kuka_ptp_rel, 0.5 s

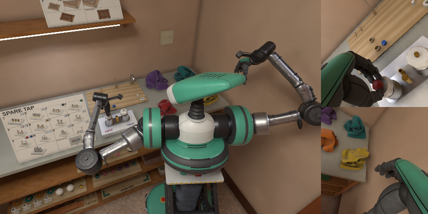R joints 47 117 21 122 124 -92 38, 300 -282 387, 0 0 -100, 100 0 0, 96, tips 15 -12 123, 21 106 124, 4 106 125, -13 107 122, -28 104 102. L joints 114 127 -86 133 80 -74 20, 324 482 130, -3 3 -100, -97 -24 2, 17, tips 15 -30 124, 24 -62 125, 6 -62 125, -10 -43 56, -22 -42 51. Torso joints 210. Base. Camera -545 193 920, 75 -4 -66, -5 -100 0

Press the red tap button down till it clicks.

R: PTP_REL {A1 0.06, A2 -0.04, A3 -0.03, A4 0.01, A5 -0.02, A6 -0.03, A7 0.00}
L: PTP_REL {A1 0.20, A2 -0.68, A3 2.35, A4 -0.45, A5 1.59, A6 -1.97, A7 -0.10}
L: GRIP(20.9)
L: SET_thumb({thumb_x 0.1, thumb_y 1.5, thumb_z 0.4})
L: SET_index({index_x 0.1, index_y -2.1, index_z 0.1})
L: SET_middle({middle_x 0.0, middle_y -2.2, middle_z 0.2})
L: SET_ring({ring_x 0.1, ring_y 1.1, ring_z 2.1})
L: SET_little({little_x -0.2, little_y 1.0, little_z 2.0})
